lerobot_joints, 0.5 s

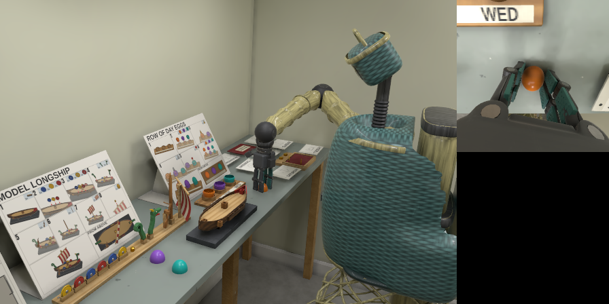R joints 111 58 70 140 96 81 -79, 482 -186 21, 0 0 -100, -37 -93 0, 40. Torso joints 481. Base. Camera -34 1442 756, 36 -87 -33, -92 -39 2
{"j1.pos": 111.0, "j2.pos": 58.2, "j3.pos": 70.4, "j4.pos": 139.8, "j5.pos": 95.9, "j6.pos": 80.6, "j7.pos": -78.9, "grip.pos": 36, "t1.pos": 481.2, "forward.pos": 0.0, "left.pos": 0.0, "turn_left.pos": 0.0}

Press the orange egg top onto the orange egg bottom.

{"j1.pos": 113.8, "j2.pos": 52.0, "j3.pos": 74.4, "j4.pos": 134.5, "j5.pos": 102.8, "j6.pos": 82.3, "j7.pos": -78.4, "grip.pos": 34, "t1.pos": 481.4, "forward.pos": 0.1, "left.pos": 0.0, "turn_left.pos": 0.0}
